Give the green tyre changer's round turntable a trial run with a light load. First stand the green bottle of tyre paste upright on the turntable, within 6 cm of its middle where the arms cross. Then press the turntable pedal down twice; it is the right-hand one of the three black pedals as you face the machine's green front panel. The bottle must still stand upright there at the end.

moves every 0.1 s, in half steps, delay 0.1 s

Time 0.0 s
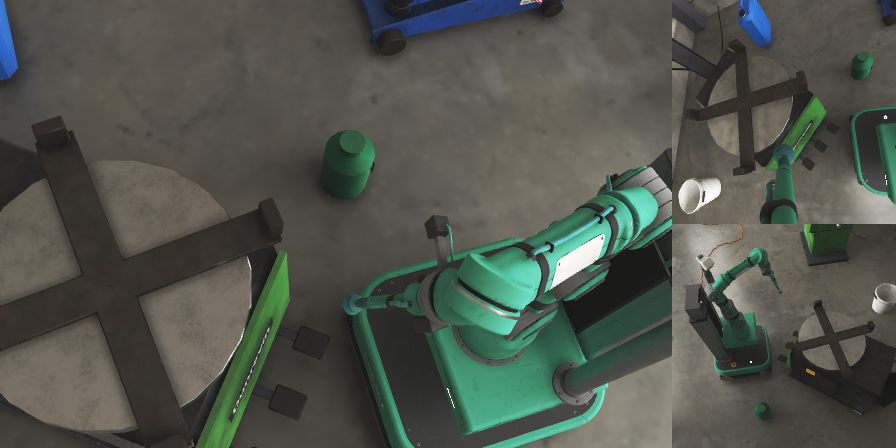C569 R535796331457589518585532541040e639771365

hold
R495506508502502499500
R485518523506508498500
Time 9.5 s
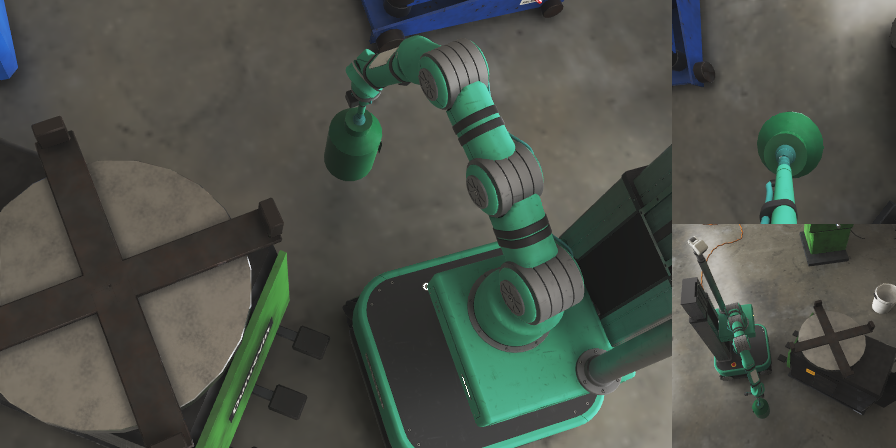C569 R559957496505598517540513409000e580802437

R500460500e502462499
R500460500e502462499
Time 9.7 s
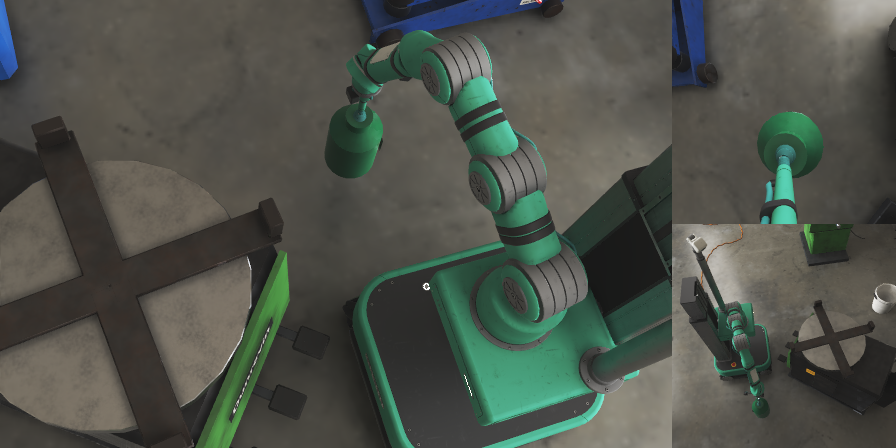C569 R559953497505598517540513409000e580797437

R500460500e502462499
R498460501e500462500
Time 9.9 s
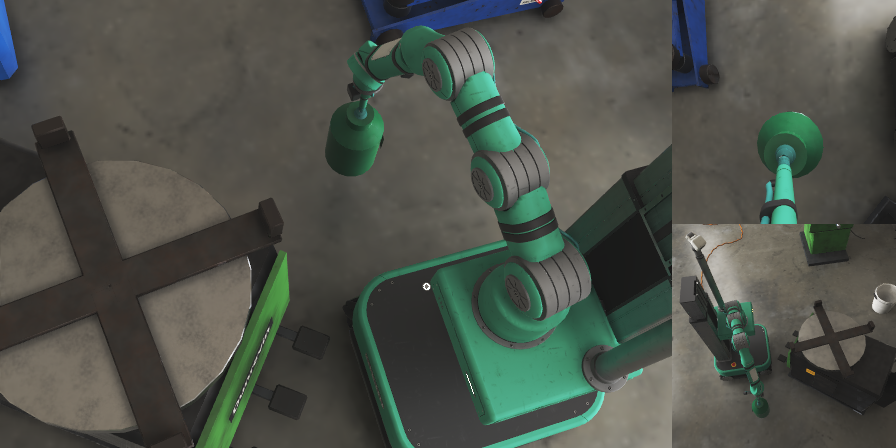C569 R559949496505598517540513409000e580794437

R499462498e500462500
R500466500e500466500
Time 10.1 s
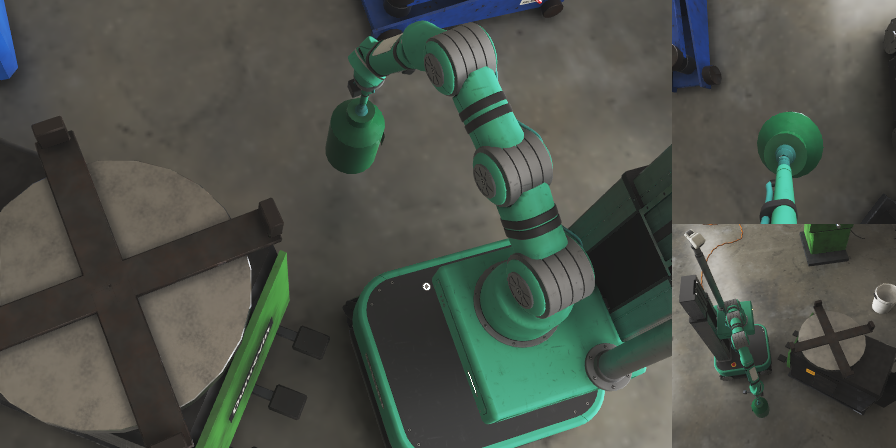C569 R559946496505598517540513409000e580790437

R500476500e500476500
hold
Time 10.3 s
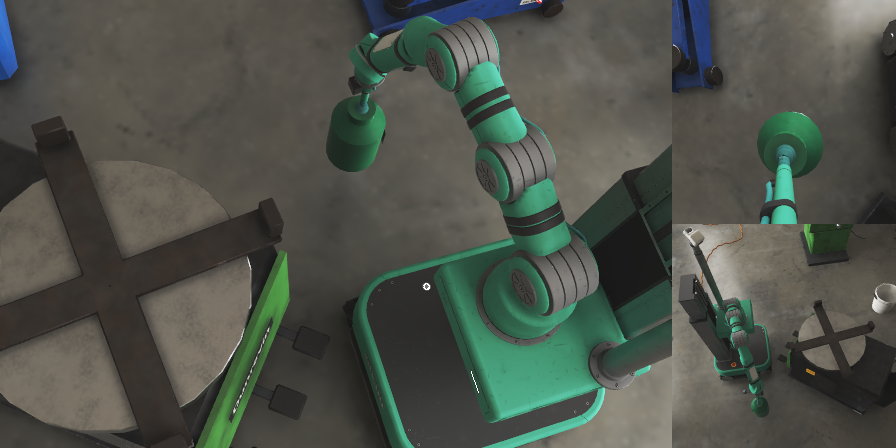C569 R559943496505598517540513409000e580787437

hold
hold
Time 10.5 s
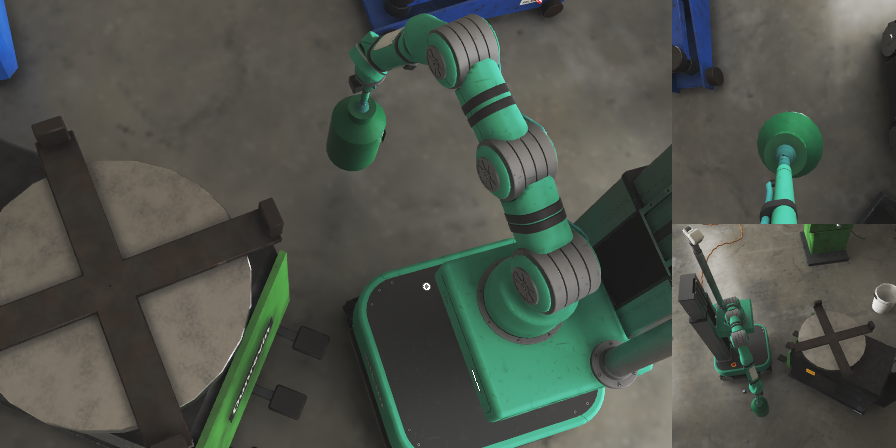C569 R559942497505598517540513409000e580786437

R498490501
hold
